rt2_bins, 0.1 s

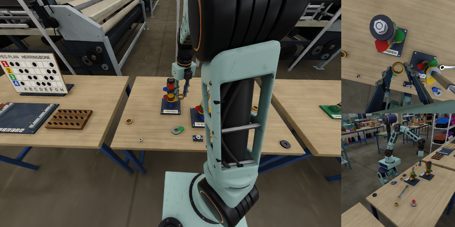R 489 106 1043, -1 1 -100, 51 -86 -1, 40. Base. Camera -4 139 1487, 62 3 -78, 5 -100 0

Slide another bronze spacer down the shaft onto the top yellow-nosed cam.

0 130 110 139 128 128 128 186 128 128 128
